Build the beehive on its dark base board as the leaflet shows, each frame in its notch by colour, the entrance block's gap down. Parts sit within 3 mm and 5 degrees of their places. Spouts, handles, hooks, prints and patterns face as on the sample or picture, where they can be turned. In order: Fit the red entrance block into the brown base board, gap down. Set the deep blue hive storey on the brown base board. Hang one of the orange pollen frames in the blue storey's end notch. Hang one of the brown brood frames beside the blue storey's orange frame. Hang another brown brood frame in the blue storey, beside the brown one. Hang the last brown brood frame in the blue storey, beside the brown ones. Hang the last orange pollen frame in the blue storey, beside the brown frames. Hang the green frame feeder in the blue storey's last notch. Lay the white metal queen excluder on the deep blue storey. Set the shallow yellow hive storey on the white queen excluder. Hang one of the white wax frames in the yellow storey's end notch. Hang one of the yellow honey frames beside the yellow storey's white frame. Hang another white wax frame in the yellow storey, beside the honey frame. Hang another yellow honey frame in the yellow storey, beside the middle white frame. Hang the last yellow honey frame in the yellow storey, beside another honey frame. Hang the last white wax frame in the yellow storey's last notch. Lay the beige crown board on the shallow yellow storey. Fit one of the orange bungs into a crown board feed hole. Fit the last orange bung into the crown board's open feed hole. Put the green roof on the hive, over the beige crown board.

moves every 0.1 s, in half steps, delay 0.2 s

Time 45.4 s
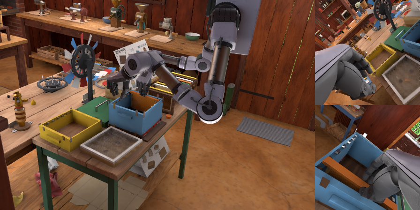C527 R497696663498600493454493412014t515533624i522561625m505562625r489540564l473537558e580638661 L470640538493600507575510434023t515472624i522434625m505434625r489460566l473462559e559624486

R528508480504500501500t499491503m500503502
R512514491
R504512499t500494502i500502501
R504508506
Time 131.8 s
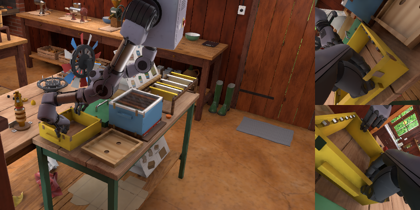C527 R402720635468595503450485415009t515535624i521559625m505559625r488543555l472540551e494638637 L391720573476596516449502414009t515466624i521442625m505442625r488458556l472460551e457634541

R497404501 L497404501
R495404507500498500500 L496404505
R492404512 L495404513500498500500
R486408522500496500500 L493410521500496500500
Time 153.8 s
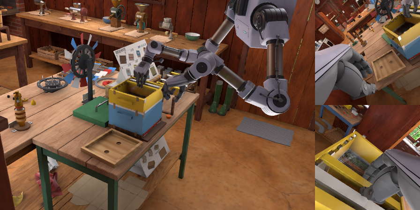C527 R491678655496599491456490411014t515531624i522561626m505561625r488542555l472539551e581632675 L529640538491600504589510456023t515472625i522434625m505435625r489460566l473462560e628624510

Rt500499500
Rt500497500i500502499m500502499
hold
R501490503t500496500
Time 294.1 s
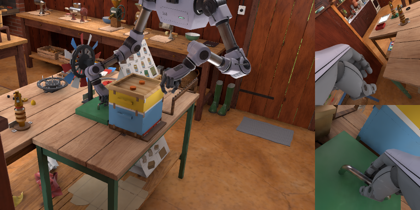C527 R430727681493600503589508455009t515534625i521558626m505558626r489540566l473538560e470637721 L526640558490599497594510532025t515473624i522433625m505434625r489460566l473462560e616624608

Rm500495500
R500502500t500503500
Rt500503499i500495498l500500499
Rt501510496i499491496m500496497r500500498l500500498
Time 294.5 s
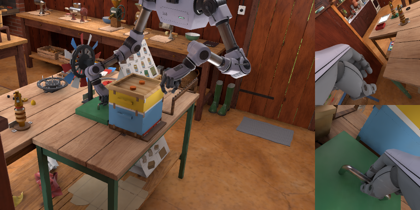C527 R430727681493600503589508455000t515538625i521554627m505551625r489540566l473538560e470637721 L526640558490599497594510532025t515473624i522433625m505434625r489460566l473462560e616624608

Rt502517493i499488495m500493496r500500497l500500497
Rt502519492i499489496m500493496r500500497
Rt502517493r500500497l500500498
Rr500500497l500500498
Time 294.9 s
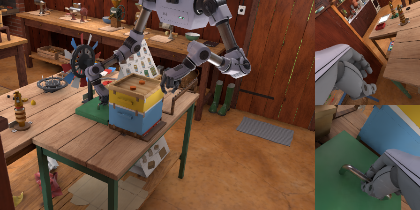C527 R430727681493600503589508455000t515541623i521551625m505547623r489540564l473538558e470637721 L526640558490599497594510532025t515473624i522433625m505434625r489460566l473462560e616624608

R498496499i499488495r500500497l500500498
Rr500500497l500500498
Rr500501497l500500498
Rr500501497l500501498
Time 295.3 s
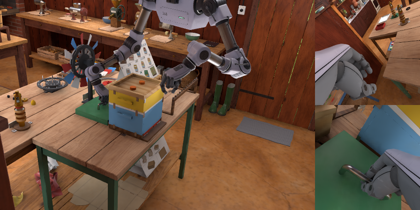C527 R430727681493600503589508454000t515541623i521551626m505547623r489540560l473538555e470637721 L526640558490599497594510532025t515473624i522433625m505434625r489460566l473462560e616624608

hold
hold
R501472498r500501499l500501498
R501444498
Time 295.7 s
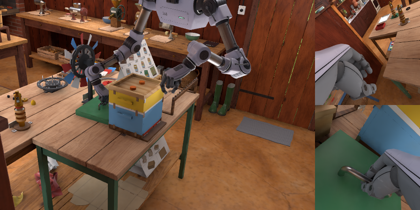C527 R430727681493600503589508455000t515541623i521551625m505547623r488541557l473538553e470637721 L526640558490599497594510532025t515473624i522433625m505434625r489460566l473462560e616624608

R499420502
R499400502
R498392499
R498392499
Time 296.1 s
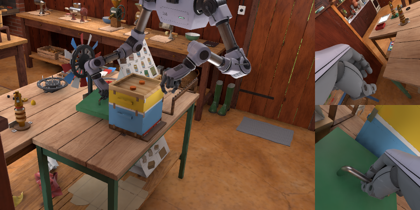C527 R430714681492600503589508455000t515541623i521551625m505547623r488542556l472539551e472637727 L526640558490599497594510532025t515473624i522433625m505434625r489460566l473462560e616624608

R498394499
R498392499
R498394499
R498392499
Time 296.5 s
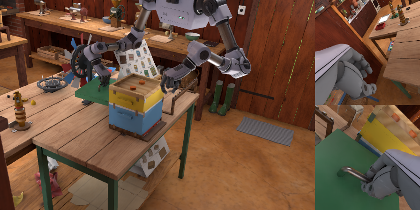C527 R430691681492600503589508455000t515541623i521551625m505547623r488542556l472539551e470635739 L526640558490599498594510532025t515473624i522433625m505434625r489460566l473462560e616624608

R498396499
R499396497501502498500
R499394496501504498500
R502396494501508498500
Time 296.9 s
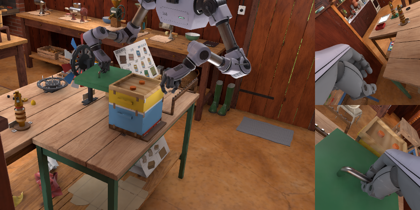C527 R430668681492600504589509455000t515541623i521551625m505547623r488542556l472539551e461628748 L526640558490599498594510532025t515473624i522433625m505434625r489460566l473462560e616624608

R509408486499520497500
R516428478498530499500
R520456475498534499500t503517493r500501499l500501500
R522480474498536499500
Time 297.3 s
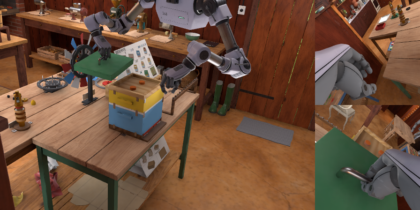C527 R432647679493600505583509445000t515541623i521551625m505547623r488542556l472539551e448616756 L526640558490599498594510532025t515473624i522433625m505434625r489460566l473462560e616624608

R520502475498534499500
R518520479498530499500
R512534485500520500500
R506538494
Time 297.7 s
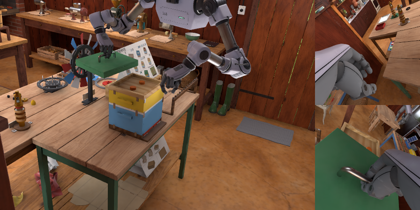C527 R436645673495600506567508426000t515541623i521551625m505547623r488543555l472540551e450616758 L526640558490599497594510532025t515473624i522433625m505434625r489460566l473462560e616624608

R501524498500502500500
hold
R498498499
hold
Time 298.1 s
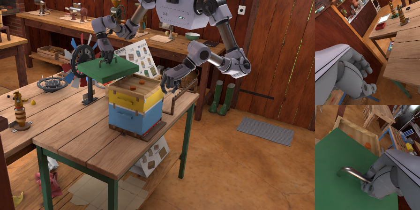C527 R438652672495600506561508421000t515541623i521551625m505547623r488543555l472540551e459624754 L526640558490599497594510532025t515473624i522433625m505434625r489460566l473462560e616624608

B499501501
B495507508
B488518521
B479530535
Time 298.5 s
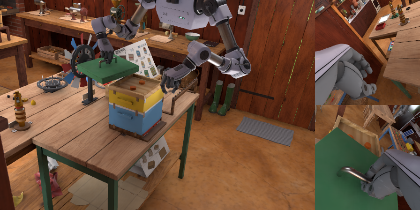C527 R438652672495600506562508422000t515541623i521551625m505547623r488543555l472540551e459624754 L526640558490599497594510533025t515473624i522433625m505434625r489460566l473462560e617624608

B472540547
B468544552
B467545553
B470542550
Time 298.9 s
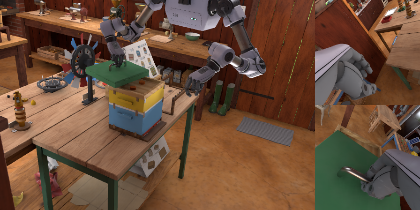C527 R457652658495600506570508429000t515541623i521551625m505547623r488543555l472540551e467624744 L558640555490599496590510543025t515473624i522433625m505434625r489460566l473462560e638624614

Ri499488495 B476534540
B484523527
Rt504516493 B493510512
hold
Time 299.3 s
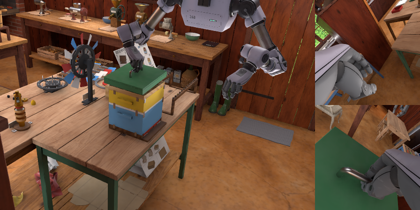C527 R484652644494600505579508440000t515541623i521551625m505547623r488543555l472540551e483624730 L598640556491599495583510555025t515473624i522433625m505434625r489460566l473462560e671623627

R494494500
hold
Rt503516494
hold
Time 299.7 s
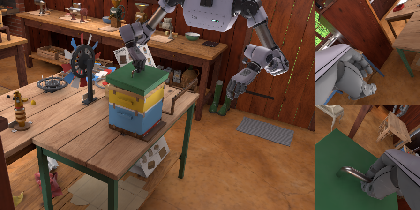C527 R485651644494600505580508441000t515542623i521551625m505547623r488543555l472540551e484624728 L600640557491599495582510556025t515473624i522433625m505434625r489460566l473462560e675624629

hold
R500498500498498499500
R500500500496496501500
R500502500496494501500
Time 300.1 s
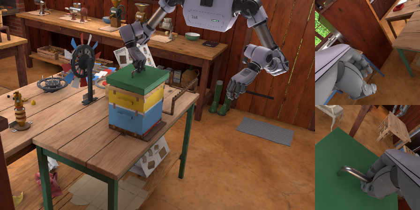C527 R485652643494600504580507441000t515541623i521551625m505547623r488543555l472540551e484624729 L601640557491599495582510556025t515473624i522433625m505434625r489460566l473462560e675624629

R500502500496494501500
R498502499496494501500
R498500499496494501500
R501498498
